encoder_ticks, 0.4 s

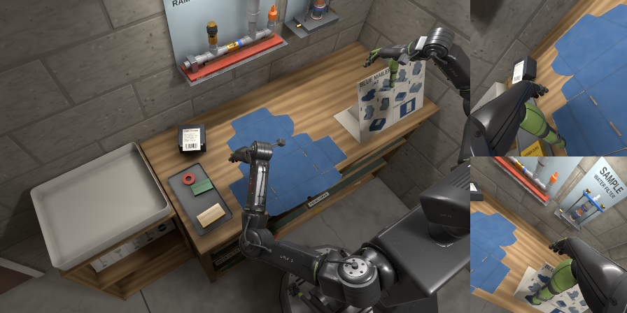R joints 106 55 -65 94 -101 98 -145, 508 -304 1213, 0 0 -100, 100 0 0, 96, tips 15 -12 123, 21 106 124, 4 106 125, -13 107 122, -28 104 102. L joints 54 26 -41 88 33 -96 31, 575 191 908, -18 10 -98, -98 1 18, 96, tips 15 12 123, 21 -106 124, 4 -106 125, -13 -107 122, -28 -104 102. Torso joints 408. Base. Camera 98 551 1990, 43 -28 -86, -53 -85 0
3259,2679,1306,3119,898,3165,402,96,15,-12,123,21,106,124,4,106,125,-13,107,122,-28,104,102,2665,2343,1581,3045,2425,958,2401,96,15,12,123,21,-106,124,4,-106,125,-13,-107,122,-28,-104,102,408,0,0,2048

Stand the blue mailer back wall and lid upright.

3259,2679,1306,3118,898,3165,402,96,15,-12,123,21,106,124,4,106,125,-13,107,122,-28,104,102,2585,2339,1615,3058,2371,967,2380,96,15,12,123,21,-106,124,4,-106,125,-13,-107,122,-28,-104,102,408,0,0,2048
